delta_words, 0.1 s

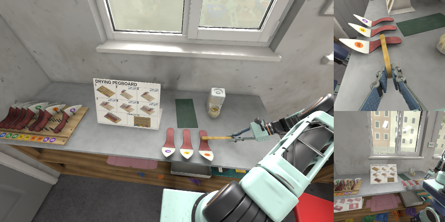R 383 719 414, -77 63 9, 4 -8 100, 13. Base. Head 6 49. Camera 762, 0 75 66, 100 0 0

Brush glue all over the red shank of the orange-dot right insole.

R right 29 near 2 tipright 1 close 4 B500500500 E499500
